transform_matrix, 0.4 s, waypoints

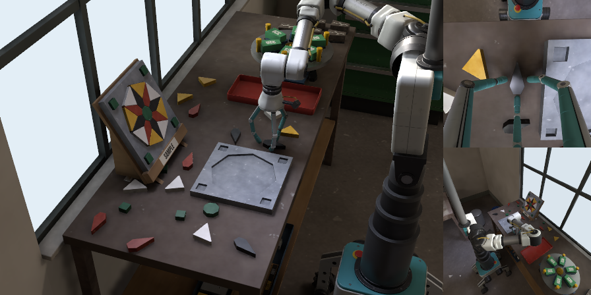R 450 -66 816, 0 0 -100, 52 85 0, 51, tips 0 -32 200, 28 16 200, -28 16 200. Base. Camera 90 1424 1974, 26 -75 -61, -94 -33 -1
matrix: -0.853 0.522 0.001 0.450 0.522 0.853 0.003 -0.066 0.001 0.003 -1.000 0.816; gripper: 0.051; thumb: 0.000 -0.032 0.200; index: 0.028 0.016 0.200; middle: -0.028 0.016 0.200
base: 0.000 0.000 0.000

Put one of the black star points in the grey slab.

matrix: -0.857 0.515 0.003 0.450 0.515 0.857 0.003 -0.066 -0.001 0.004 -1.000 0.815; gripper: 0.040; thumb: 0.000 -0.026 0.200; index: 0.023 0.013 0.200; middle: -0.023 0.013 0.200
base: 0.000 0.001 0.000
